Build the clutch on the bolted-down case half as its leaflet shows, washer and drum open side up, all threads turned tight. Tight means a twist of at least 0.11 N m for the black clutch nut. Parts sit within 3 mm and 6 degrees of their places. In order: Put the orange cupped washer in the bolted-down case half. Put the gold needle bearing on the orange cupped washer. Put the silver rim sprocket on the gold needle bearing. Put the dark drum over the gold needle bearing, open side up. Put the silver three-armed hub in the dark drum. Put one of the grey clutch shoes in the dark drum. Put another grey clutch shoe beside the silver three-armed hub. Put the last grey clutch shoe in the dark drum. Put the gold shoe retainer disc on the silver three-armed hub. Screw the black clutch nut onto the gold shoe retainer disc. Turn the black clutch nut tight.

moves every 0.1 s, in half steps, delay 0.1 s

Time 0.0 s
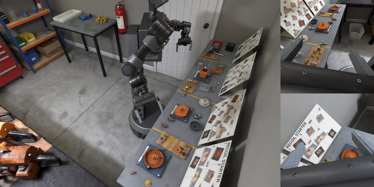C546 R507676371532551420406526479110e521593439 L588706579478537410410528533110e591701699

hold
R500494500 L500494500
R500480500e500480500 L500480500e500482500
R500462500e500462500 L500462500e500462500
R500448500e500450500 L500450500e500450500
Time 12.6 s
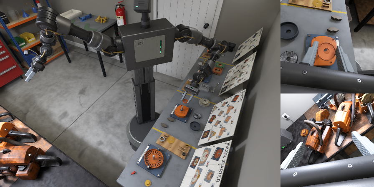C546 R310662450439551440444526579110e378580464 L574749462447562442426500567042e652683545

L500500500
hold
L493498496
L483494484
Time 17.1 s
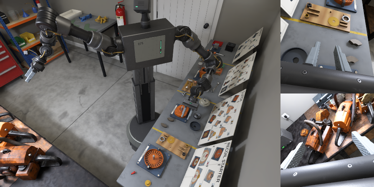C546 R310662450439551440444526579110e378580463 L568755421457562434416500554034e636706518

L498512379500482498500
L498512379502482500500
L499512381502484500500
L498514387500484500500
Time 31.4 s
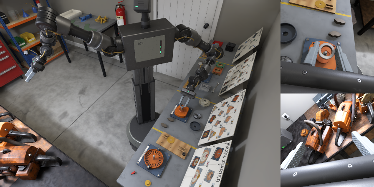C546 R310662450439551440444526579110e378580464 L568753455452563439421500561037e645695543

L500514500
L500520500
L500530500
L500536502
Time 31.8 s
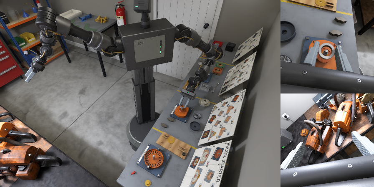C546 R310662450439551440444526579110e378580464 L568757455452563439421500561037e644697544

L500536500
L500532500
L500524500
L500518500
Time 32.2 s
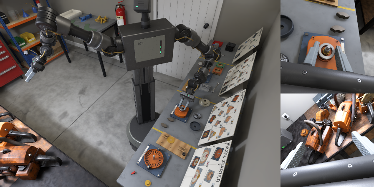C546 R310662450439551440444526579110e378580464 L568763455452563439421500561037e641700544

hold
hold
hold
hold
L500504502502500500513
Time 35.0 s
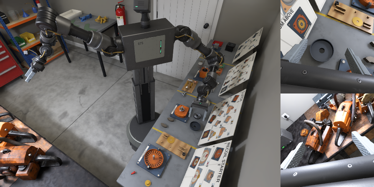C546 R310662450439551440444526579110e378580464 L590761424470564429408500539090e641702528

L502524500
L500508500
hold
hold
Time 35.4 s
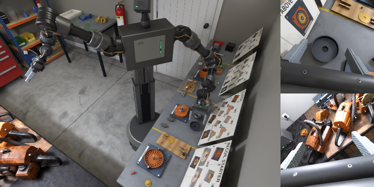C546 R310662450439551440444526579110e378580464 L590764424471564429408501539090e639704528

L495510489
L493522479502500501500
L490538476
L494544483
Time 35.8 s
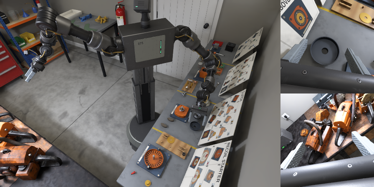C546 R310662450439551440444526579110e378580464 L588769420470565430408500539090e637706525

L496538493
L500522498
L500510500
L500504500
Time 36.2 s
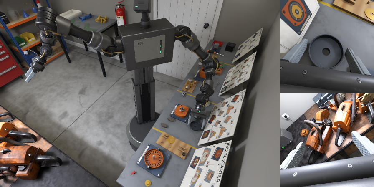C546 R310662450439551440444526579110e378580464 L588773420470565430408500539090e634709524

hold
L500500500500500500460
L500500500500500500460
L500500502500500500460
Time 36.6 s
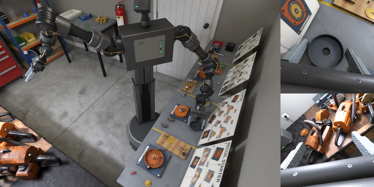C546 R310662450439551440444526579110e378580464 L588774420470565430408500539081e634709524

L500500502500498500460
L500500502500500500490
L500500500500500500490
L500500500500500500490
hold
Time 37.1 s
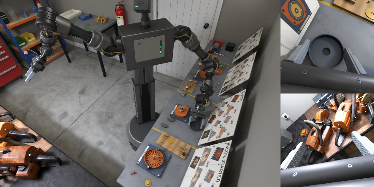C546 R310662450439551440444526579110e378580464 L588774420470565430408500538078e634709524

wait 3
L500482500
L499462502
L490436517500506500500
L477422539500512500500
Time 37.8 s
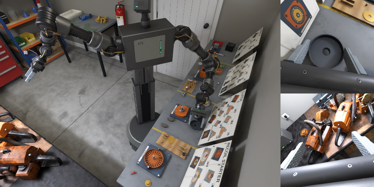C546 R310662449439551440444526579110e378580464 L587765422469565430408500540078e637706525

L465418565500518500500
L453424584500524500500
L447434594500528500500
L444440597500528502500
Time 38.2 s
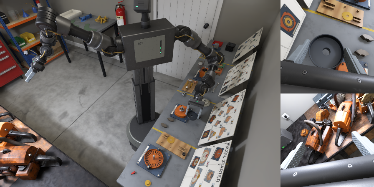C546 R310662450439551440444526579110e378580464 L578751438459565436416500554078e645697531

L445454592500526502500
L450470587500526502500
L462498569500520500500
L473522548500514500500
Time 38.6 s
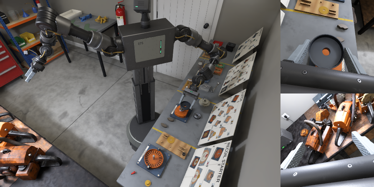C546 R310662450439551440444526579110e378580464 L570746452450565443424500565078e649691537

L485540524
L494544510500504502500
L499542502
L500534500
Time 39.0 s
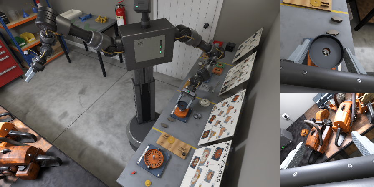C546 R310662450439551440444526579110e378580464 L568754455448565444427499568078e646695540

L500522500
hold
hold
hold
L502502500498500499500
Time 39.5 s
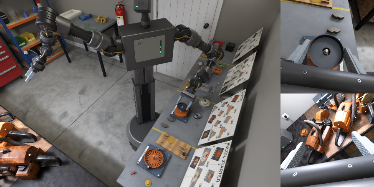C546 R310662450439551440444526579110e378580464 L568757455448565444427499568078e645696540

L502504500
L502508500
L500512500
L500514502
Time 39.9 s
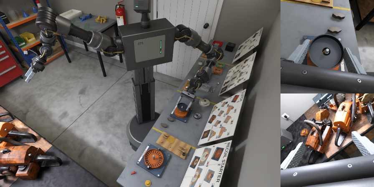C546 R310662450439551440444526579110e378580464 L568759455448565444427500568078e644697541

L500514502
L500510500
L500504500
hold
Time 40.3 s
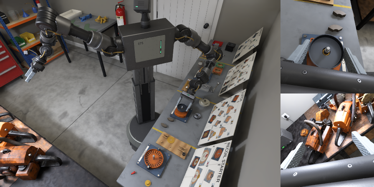C546 R310662450439551440444526579110e378580464 L568761455448565444427500568078e644698541

hold
L500500500
L500502500
L500506500
L499510502
hold
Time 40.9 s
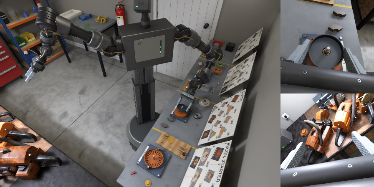C546 R310662450439551440444526579110e378579464 L568761455448564444427500568078e643698541

L500508502
hold
hold
L500504502
L500502502
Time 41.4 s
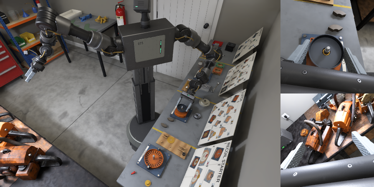C546 R310662450439551440444526579110e378580464 L568761455448564443427500568078e643698541

L500498502
L500496502
L500494500
hold
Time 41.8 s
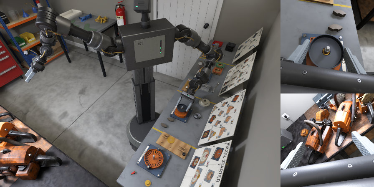C546 R310662450439551440444526579110e378580464 L568761455448565444427500568078e644698541

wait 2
L500500498
L500502498
L500506498
L500510500
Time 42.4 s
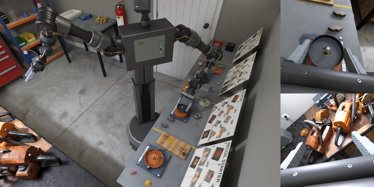C546 R310662450439551440444526579110e378579464 L568761455448565444427500568078e643698541

hold
hold
hold
hold
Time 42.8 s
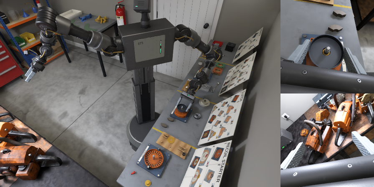C546 R310662450439551440444526579110e378580464 L568761455448564444427500568078e643698541

L500504500
L500502500
L500498500
L500496500
L500494500
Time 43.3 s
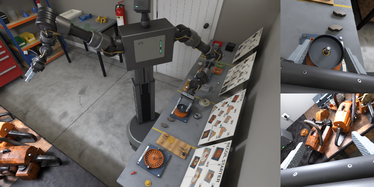C546 R310662450439551440444526579110e378580464 L568761455448565444427500568078e643698541

hold
hold
hold
L500500500
L500502502500500502500
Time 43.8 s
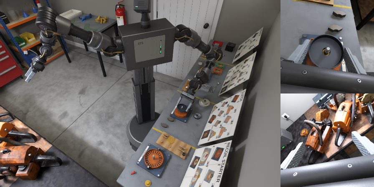C546 R310662450439551440444526579110e378579464 L568761455448565444427500568078e643698541

L500508502
L500510502
L500508500
L500504500
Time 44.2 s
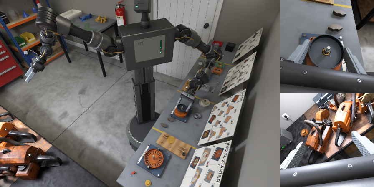C546 R310662450439551440444526579110e378579464 L568762455448564444427499568078e643698541

hold
hold
L500504500502500500512
hold
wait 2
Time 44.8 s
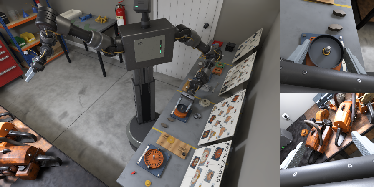C546 R310662450439551440444526579110e378580464 L568762455448564444427499568078e643698541

hold
hold
hold
hold
L500486500
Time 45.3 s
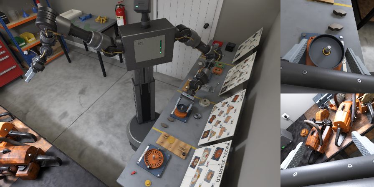C546 R310662450439551440444526579110e378580464 L568763455448565444427499568090e643699541

L500468500
L502440500498500499500
L500418500
L500404500
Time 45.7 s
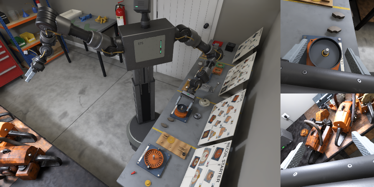C546 R310662450439551440444526579110e378580464 L568755455448564444427500568090e646694540

L500406502
L500424500
L500450500
L500476498
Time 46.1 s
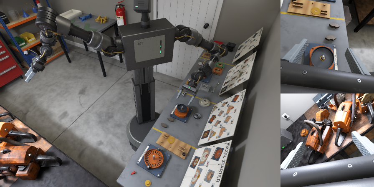C546 R310662450439551440444526579110e378580464 L568738455448564444426500568090e651687537

L500490500
hold
hold
hold
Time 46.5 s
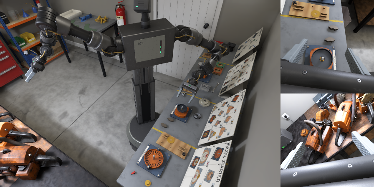C546 R310662450439551440444526579110e378580464 L568736455448564444427500568090e652686537

B504500501
B516500506
B532500515
B545502528
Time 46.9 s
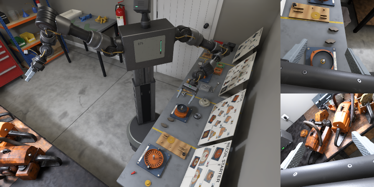C546 R310662448438551440445527579110e379580458 L568736450448564443427501568090e653686529

R507502478 B552503535
L507506488 B553503532
B547503526
B535503520
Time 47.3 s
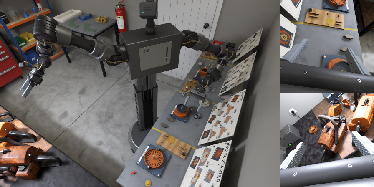C546 R324662408443552436439525575110e390580429 L581737431452565441422500563090e659686520

B518502512
R493498517 B501502509
L493496509 B488502514
B479502524
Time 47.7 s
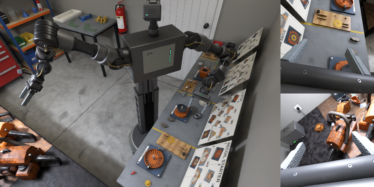C546 R329662399446551433435526572110e395579421 L584736435455564438419500559090e659686524

R501498504 B470501537
L502500502 B462501550
R502498500 L502500504 B455500561
B449499570
